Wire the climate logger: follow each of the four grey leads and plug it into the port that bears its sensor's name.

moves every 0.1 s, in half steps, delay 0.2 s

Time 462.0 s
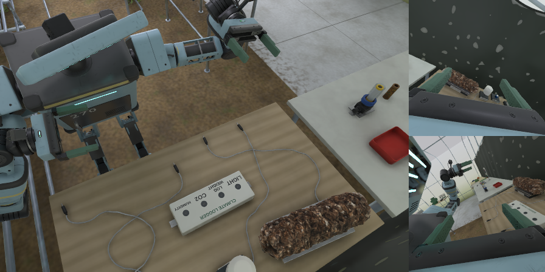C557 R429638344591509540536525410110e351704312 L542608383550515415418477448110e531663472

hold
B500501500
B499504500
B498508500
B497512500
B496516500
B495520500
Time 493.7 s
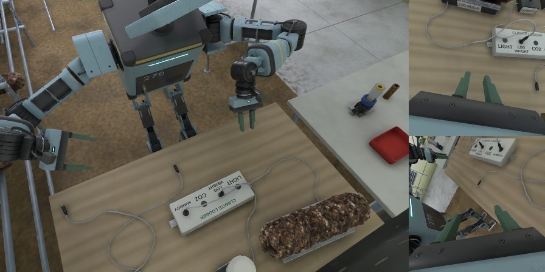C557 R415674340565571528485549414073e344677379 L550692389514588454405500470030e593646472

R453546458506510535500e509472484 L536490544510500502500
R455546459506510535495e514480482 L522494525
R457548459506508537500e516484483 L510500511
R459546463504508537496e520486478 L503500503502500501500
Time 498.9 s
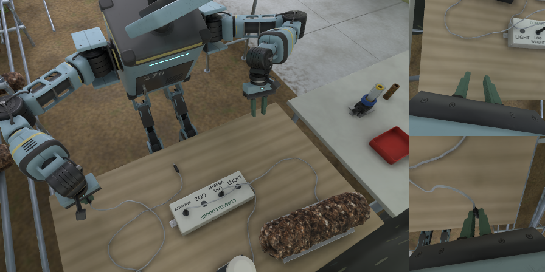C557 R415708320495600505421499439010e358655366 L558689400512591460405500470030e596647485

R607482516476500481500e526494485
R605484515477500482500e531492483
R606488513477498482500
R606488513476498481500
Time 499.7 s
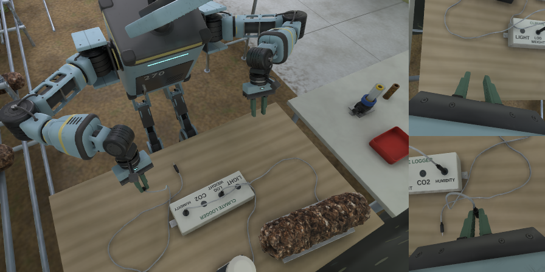C557 R459701327522593472421500439010e372653359 L558690400512591460405500470030e596646485

R604498501472500479500e566504483
R601500498470500478500e567514485
R591504491471500477500e561524489
R578506486471498477500e551530494
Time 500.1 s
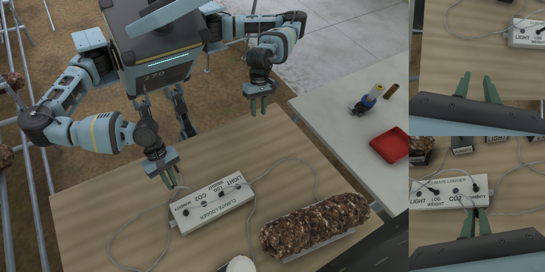C557 R486700328537580452421500439010e390655354 L558690400512591460405500470030e596647485

R558510482474498480500e537532496
R541510481477500483500e520530498
R524508484484500487500
R511504490491500492500
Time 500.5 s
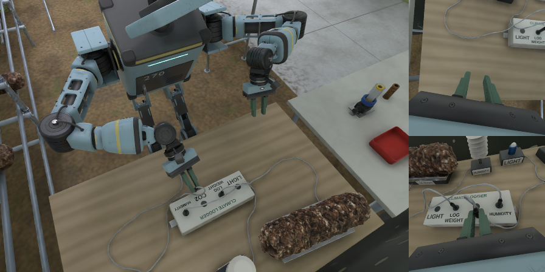C557 R501702325548562438421500439010e399661353 L558690400512591460405500470030e596647485

R502504494494500498500
R501502498
hold
hold
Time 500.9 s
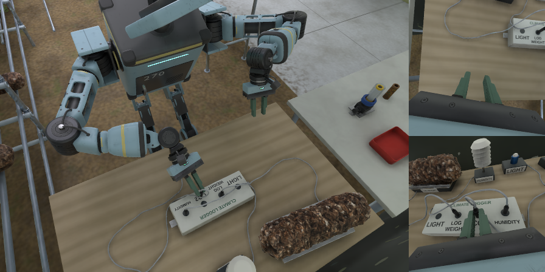C557 R504703323551555434421500439010e399664353 L558689400512591460405500470030e596647485

R503500493
R506500485
R511506481499500497500
R511512479
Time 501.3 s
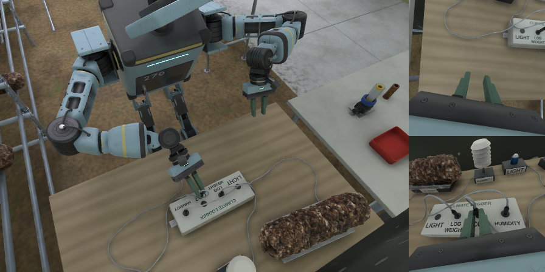C557 R504703322551555434421500439010e400664353 L558689400512591460405500470030e596647485

R509516484
R503516493
R501516498
R500516500
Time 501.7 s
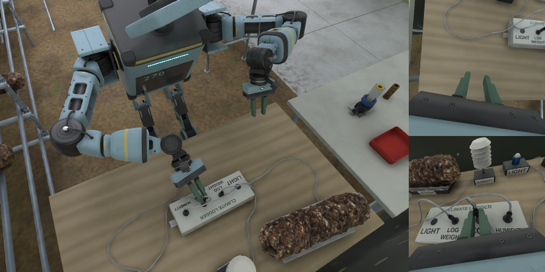C557 R506706318552554433421501439010e402666353 L558689400512591460405500470030e596647485

R500520500
R500522500e502504501
R498526499502500501500
R498532499505500504500
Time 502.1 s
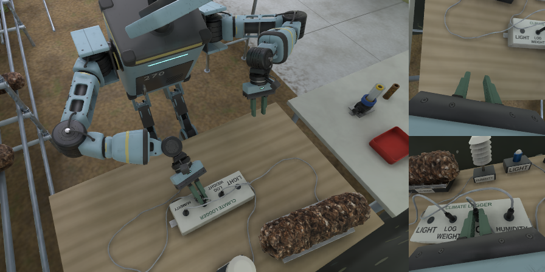C557 R507709318552553433421501439010e402668354 L558689400512591460405500470030e596647485

R498536499
R498538499507500505500
R498536499
hold
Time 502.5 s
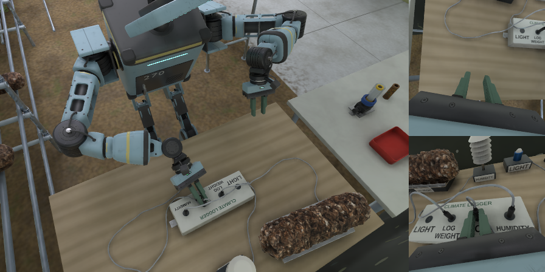C557 R507711318552553433421501439010e402668354 L558689400512591460405500470030e596647485

R498530499
hold
R498528499
R498518499505500504500
R498508499503500503500
R498502499
R498496499502502501500
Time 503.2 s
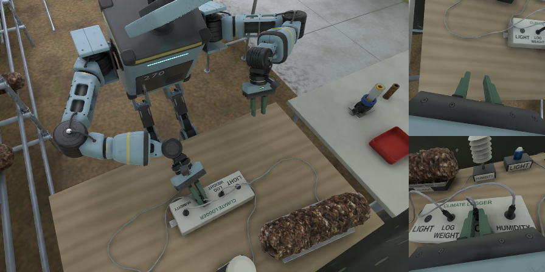C557 R507711318552553433421500439010e402669354 L558690400512591460405500470030e596647485

R498496499500502500500
hold
hold
R498496499500500500520
hold
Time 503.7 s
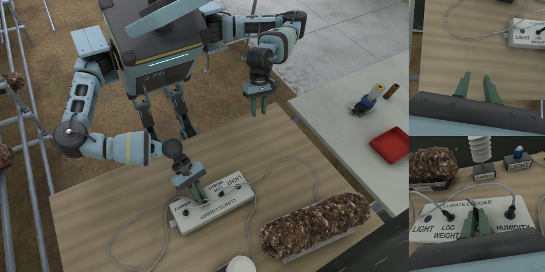C557 R507711318551554434421501439010e402669354 L558689400512591460405500470030e596647485

hold
hold
hold
hold
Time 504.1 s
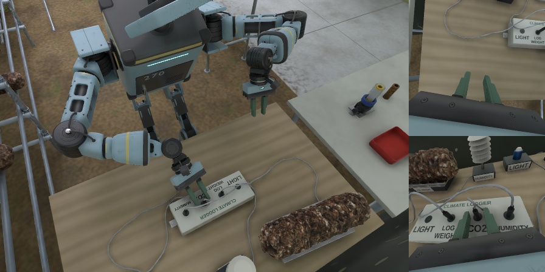C557 R506711318552554434421501439030e402668354 L558689400512591460405500470030e596647485

R493494510
R487486520500498504500
R480484526501492513500e486470498
R480484531503484523500
R480486531503480528500
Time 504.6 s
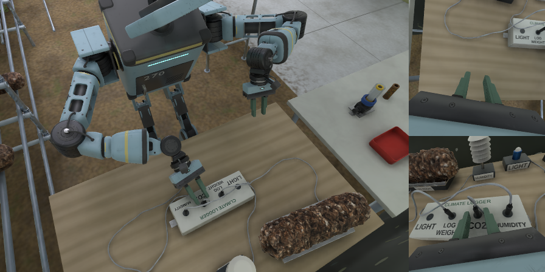C557 R504709321551556434422499438030e400665353 L558689400512591460405500470030e596647485

R479488533505480528510
R479490533504480530500
R480490531504480530500
R481492529504480530500
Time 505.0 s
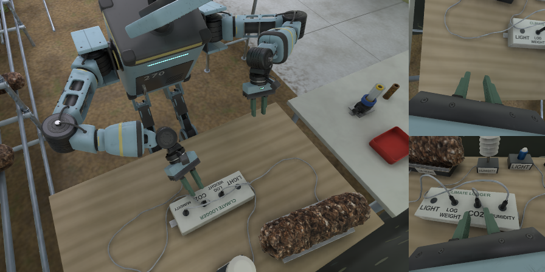C557 R500706328548567443434485427037e397656353 L558689400512591460405500470030e596647485

R481494529504480530500
R483496530504480530500e507462503
R484498528504480530500
R484498526504480530500
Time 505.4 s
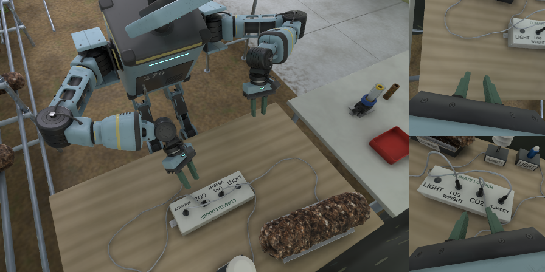C557 R495704335539579452451474417040e398649354 L558689400512591460405500470030e596647485

R483500525505480528500
R485502524505480528500
R486502522504480530500
R486504522504482530500
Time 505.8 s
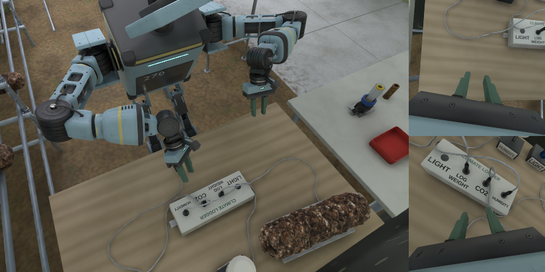C557 R492704341527588460471468410040e401644355 L558689400512591460405500470030e596647485

R487506520504482530500
R488508519504480530500
R488510519504480530500
R488512517504480530500
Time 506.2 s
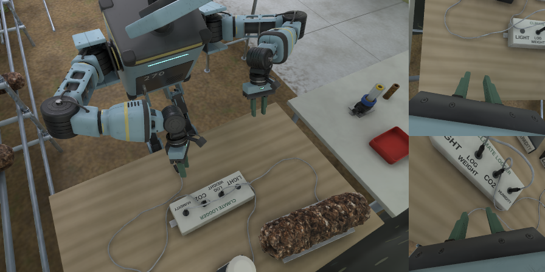C557 R489705346512593466493467406040e407641355 L558689400512591460405500470030e596647485

R489512515504480530500
R489514515505480528500
R490514513505480528500
R491516511503480529500
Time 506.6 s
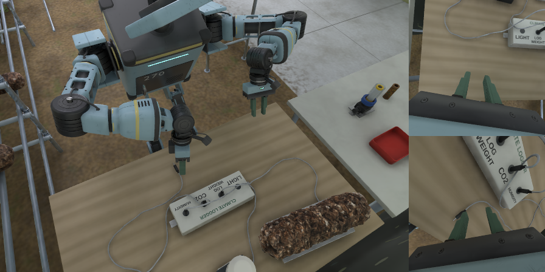C557 R486707350495595470516471406040e414640356 L558689400512591460405500470030e596647485

R492518509503480529500
R492520509504480530500
R492522508504480530500
R494524504504480530500e543502512
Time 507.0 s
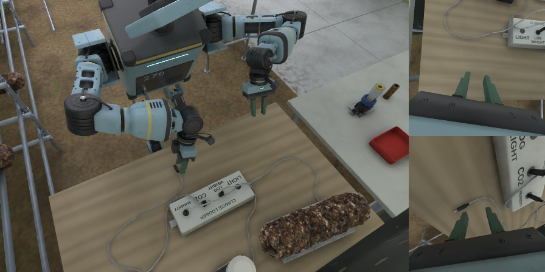C557 R484711352479593471536480409040e423641358 L558689400512591460405500470030e596647485

R495522502503480528500e541506511
R497520503502482525500
R495520502503486523500
R496516500504490517500
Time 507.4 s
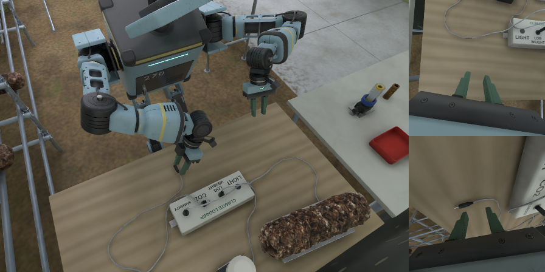C557 R483715353465588469551491415040e430642360 L558689400512591460405500470030e596647485

R498510499502492510500
hold
hold
hold
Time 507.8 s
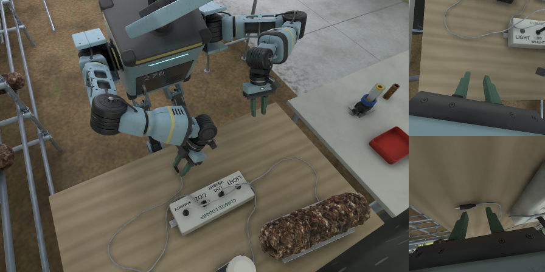C557 R482719353456584468559500420040e435645361 L558689400512591460405500470030e596647485

R500500500498506499500
R497500501499512497500
R497500503500520496500
R494498504500528496500
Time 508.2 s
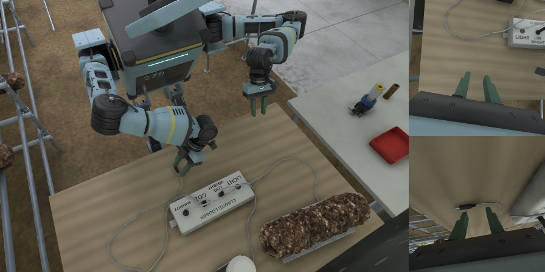C557 R482719353455584469556499417040e435645361 L558689400512591460405500470030e596647485

R493498506500534496500
R494500504498536495500
R494500504498536495500
R494498504499536493500
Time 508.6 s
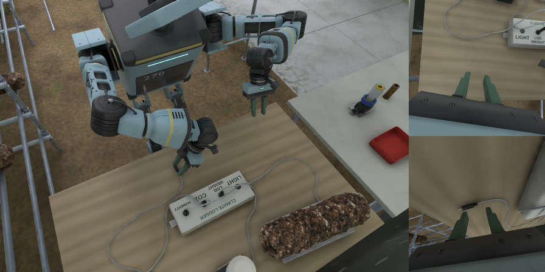C557 R481719354452585478538497407040e434646361 L558689400512591460405500470030e596647485

R496498505499536493500
R495498507500534496500
R496500505500534496500
R497500503499536493500
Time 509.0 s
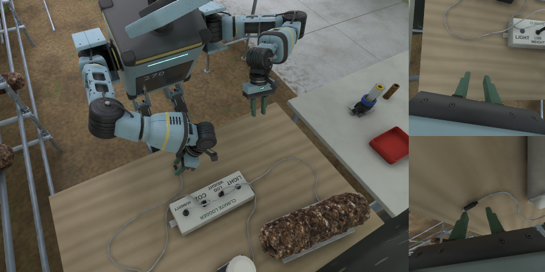C557 R480718356452587492507495400040e432648359 L558689400512591460405500470030e596647485

R496500505499536493500
R498500506498534495500
R498500506498534495500e486496496
R498500504501536494500
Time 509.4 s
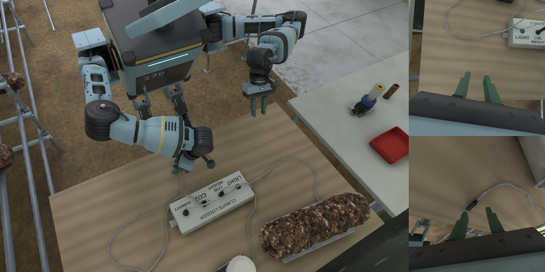C557 R479718356455589503483495402040e429649358 L558689400512591460405500470030e596647485

R498500504501536494500
R498502504498536495500
R500502504498534495500
R500502504499534493500
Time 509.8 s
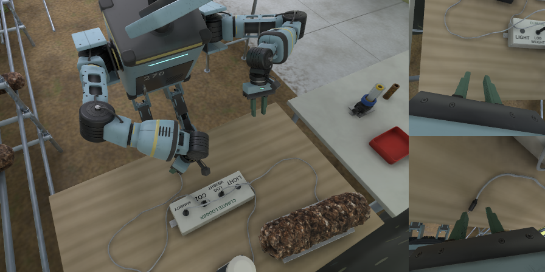C557 R479718357462591515454495412040e425649357 L558689400512591460405500470030e596647485

R500500504501536494500
R501502503500536496500
R501502503498534495500
R503504503499534493500
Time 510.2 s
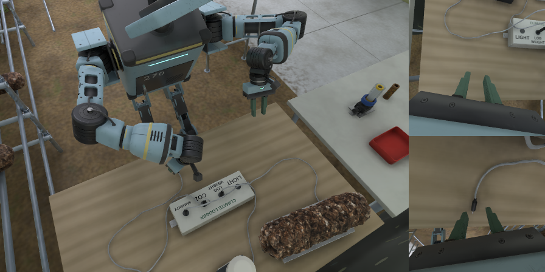C557 R479719358471593524431497428040e420650356 L558689400512591460405500470030e596647485

R504502502500532496500
R502502501500526496500
R502502501500518496500
R502502501499512497500
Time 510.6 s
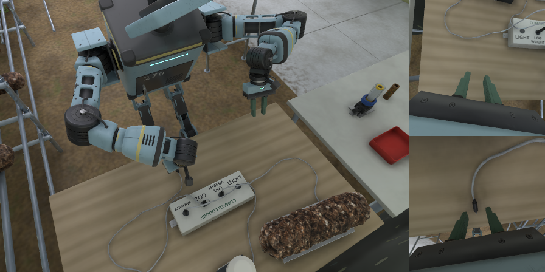C557 R479719358481594529416500446040e415651355 L558689400512591460405500470030e596647485

hold
R500500500
hold
hold
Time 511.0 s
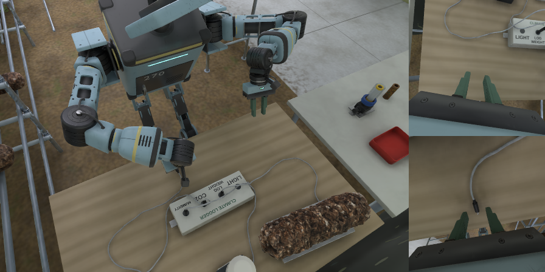C557 R480719359484594529413500450040e414651354 L558689400512591460405500470030e596647485

R500506500
R501512498502502501500
R501520498
R500522500499502502500
R500518500
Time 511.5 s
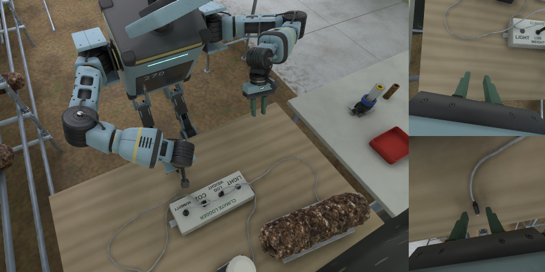C557 R480721358484594530413500451040e414652354 L558689400512591460405500470030e596647485

R500512500500500500500e502498501
hold
hold
hold
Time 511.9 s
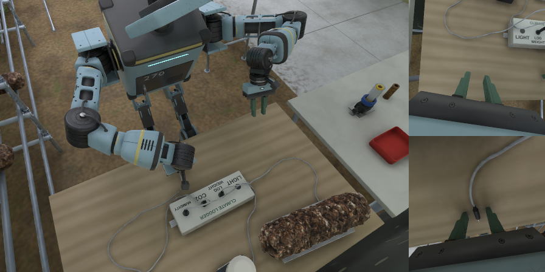C557 R480725358483594530412500452040e415653354 L558690400512591460405500470030e596647485

R500500500500500500460
hold
hold
hold
hold
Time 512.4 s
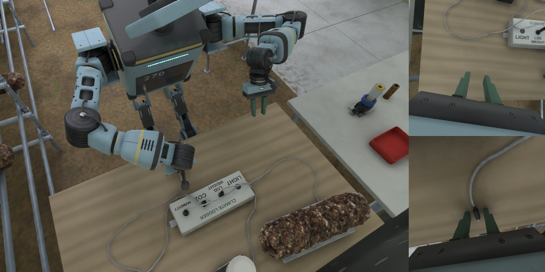C557 R480725358483594530412500452021e415653354 L558689400512591460405500470030e596647485

hold
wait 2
R503488499498500499500
R504476500493500495500
R510466498485498489500
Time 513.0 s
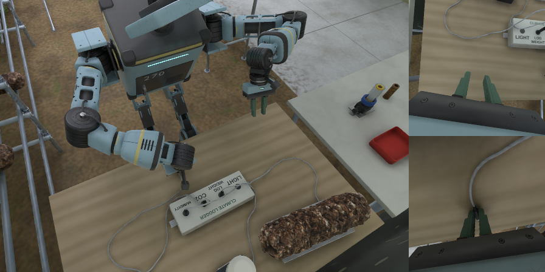C557 R480725358483594530412500452010e415653354 L558689400512591460405500470030e596647485

R516462494477498483500
R523460492471498481500
R529462493469496480500
R536464492469496480500
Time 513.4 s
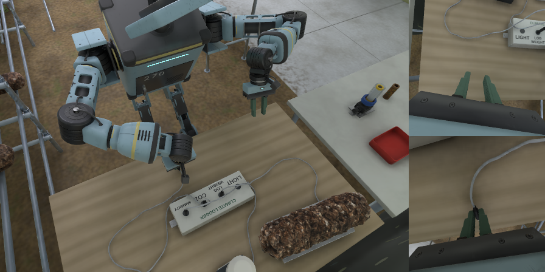C557 R482717357492598517413501451010e411645355 L558689400512591460405500470030e596647485

R541468491469498480500
R546470489469496480500
R549472488469496480500
R550474489469498480500
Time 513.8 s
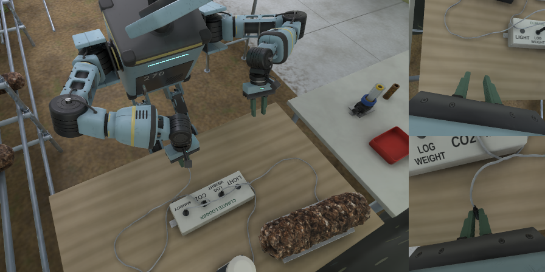C557 R491709356507599493414503448010e411639356 L558689400512591460405500470030e596647485

R553478488469498480500e524476510
R556482487469496480500
R558484486469496480500
R558486486470496478500
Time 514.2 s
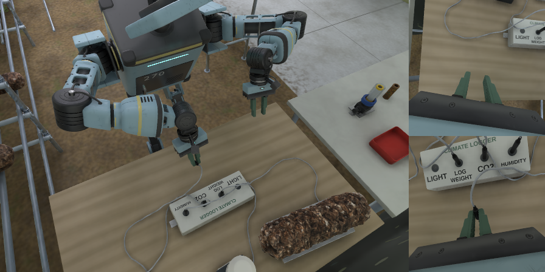C557 R502704353522593470416503446010e416634358 L558690400512591460405500470030e596647485

R555488483470496478500
R555492483469496480500
R554496480469496480500e538508508
R553498477469496480500
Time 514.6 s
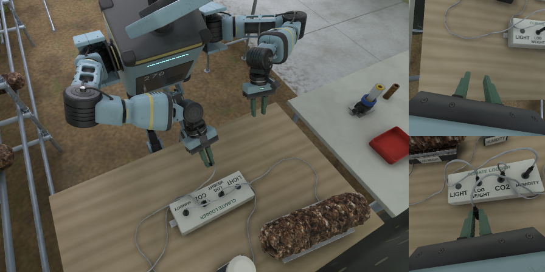C557 R514701350536581453418503443010e422634359 L558689400512591460405500470030e596647485

R552500477467498479500
R548504475467498479500
R543506475470496478500
R533508473473496482500e523534501 Le500500500
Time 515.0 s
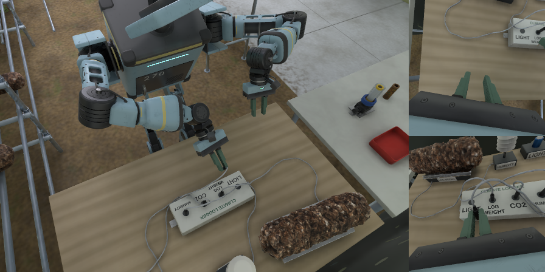C557 R527701345549559435419502441010e432640361 L558689400512591460405500470030e596647485

R527508477476496485500e523530503 Le500500500
R518506484483498488500e513524501
R510504491490500493500
R504504495494500498500
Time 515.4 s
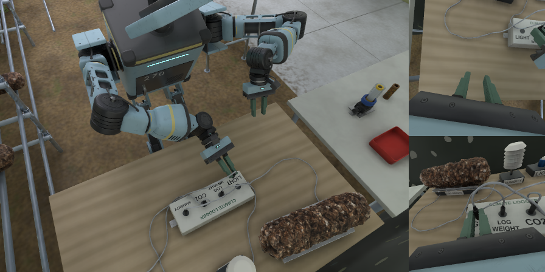C557 R533702340556540428421500439010e436646361 L558689400512591460405500470030e596647485

R501502498
hold
hold
R502506496498500499500
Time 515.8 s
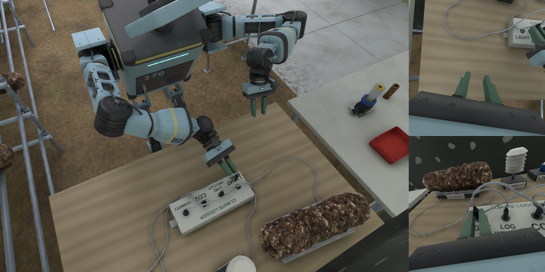C557 R535703338558535426421500439010e437648361 L558690400512591460405500470030e596647485

R506512492
R512514488
R516512483
R516506479
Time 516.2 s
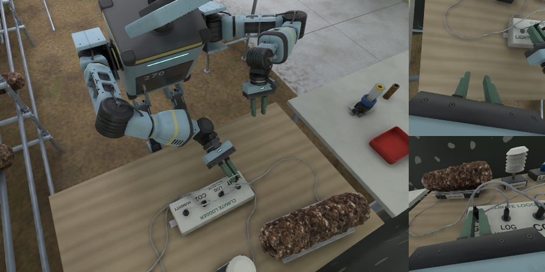C557 R536705337558534426421500439010e437650362 L558689400512591460405500470030e596647485

R515502476
R514500478
R510500482e507500503
R502498494e504496502
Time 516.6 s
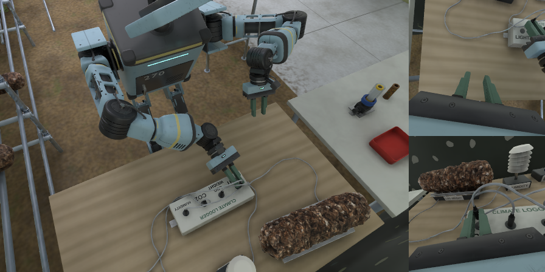C557 R539706332557534426421500439010e439652362 L558689400512591460405500470030e596647485

R497496507e498496499
R492496514e496496498
R490498518e496496498
R492500514e498496499
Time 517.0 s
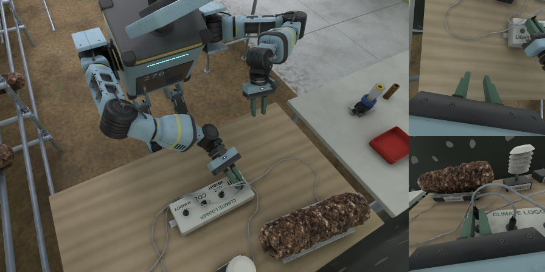C557 R540706332558534426421500439010e440652362 L558689400512591460405500470030e596647485

R495500511e500498500
Re498500499
hold
hold
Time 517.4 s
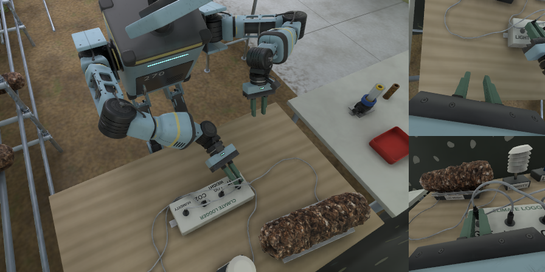C557 R538705335558534426421500439010e439651362 L558689400512591460405500470030e596647485

hold
R499504502501500498500
R499508502
R500508500
R501506498
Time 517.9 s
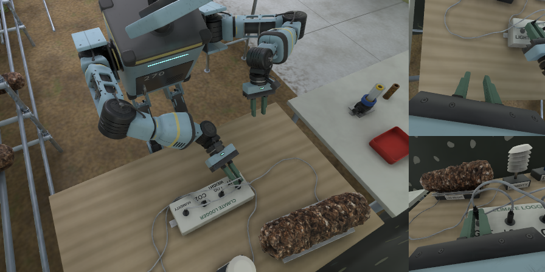C557 R538706335558534426421501439010e439652362 L558689400512591460405500470030e596647485

R501508498
R500510500
R500514500e506504502
R500520500e507506503
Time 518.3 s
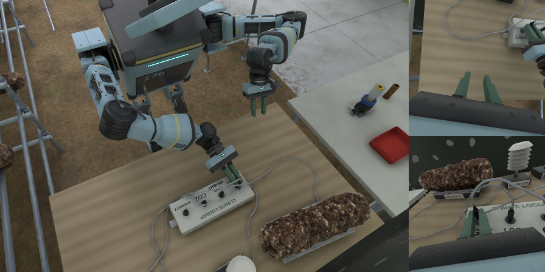C557 R538708335558534426421501439010e439653362 L558689400512591460405500470030e596647485

R500528500504500502500e506508502
R500532500505500504500
R500534500
R500534500507500505500
